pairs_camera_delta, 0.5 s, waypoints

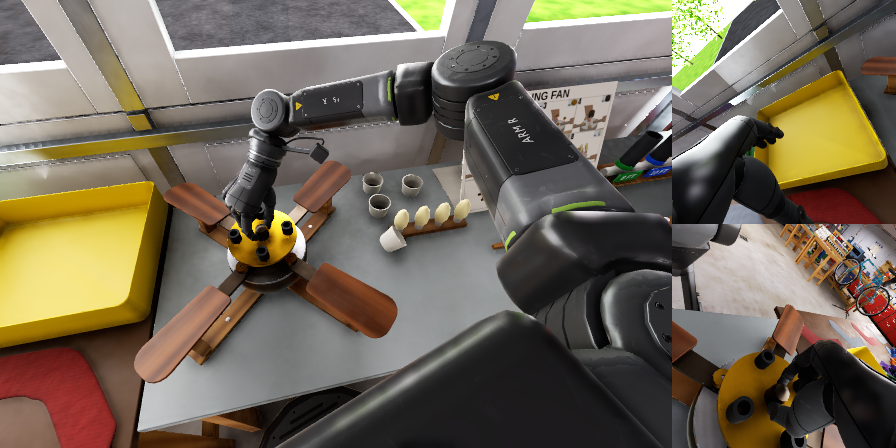R -152 12 591, -4 67 74, -54 61 -58, 10, tips 17 29 124, 18 62 125, 7 45 63, -10 43 56, -22 42 51. L -522 66 346, 0 61 79, 47 70 -54, 96, tips 15 12 123, 21 -106 124, 4 -106 125, -13 -107 122, -28 -104 102. Base. Head -28 52. Camera 642, 1 -61 -79

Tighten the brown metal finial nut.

R: position x=+3 y=+0 z=-2 rotation rx=-0.1 ry=-5.8 rz=-6.5 grip=+3 thumb thumb_x=-1 thumb_y=-1 thumb_z=+0 index index_x=+0 index_y=+1 index_z=+0 middle middle_x=+0 middle_y=+0 middle_z=+0 ring ring_x=+0 ring_y=-1 ring_z=+1 little little_x=+1 little_y=-1 little_z=+0 | L: position x=+0 y=+0 z=+0 rotation rx=+0.0 ry=-0.1 rz=+0.0 | base forward=+0 left=+0 turn_left=+0.0 | head pan=+0.1 tilt=-0.1
